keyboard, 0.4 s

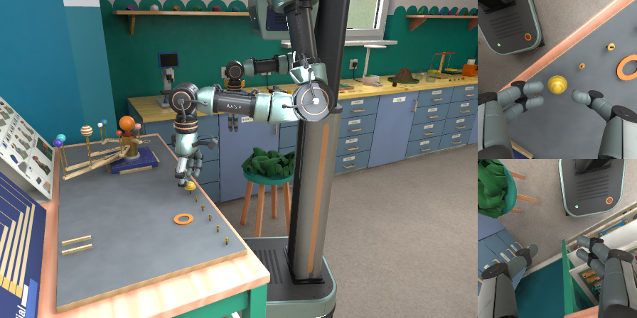R -17 431 1394, 0 100 3, -7 3 -100, 60, tips 0 -39 146, 12 38 146, -12 38 146. L -135 421 833, 0 100 0, -23 0 -97, 38, tips 0 28 129, 12 -27 130, -12 -26 131. Base. Camera 477, 0 39 92, 100 -1 0

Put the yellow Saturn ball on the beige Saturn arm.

L> f17
